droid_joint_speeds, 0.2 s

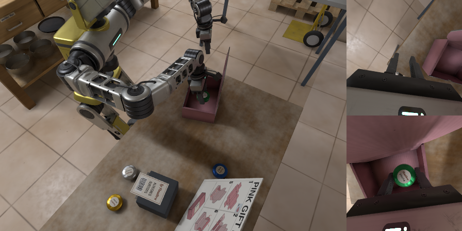R joints 100 20 -101 94 -96 78 -106, 494 -42 102, 26 0 -97, 1 -100 0, 55. L joints 119 53 -118 110 -85 73 -118, 459 236 130, 21 0 -98, 13 -99 3, 30. Torso joints 381. Base. Camera 552 -661 846, -17 54 -82, 96 27 -2

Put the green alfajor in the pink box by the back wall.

[-0.28, -0.09, -0.15, -0.24, -0.22, -0.25, -0.10, 0.52, 0.01, 0.01, 0.00, 0.02, 0.00, 0.00, 0.01, 0.73, 0.000, 0.000, 0.000, 0.00]
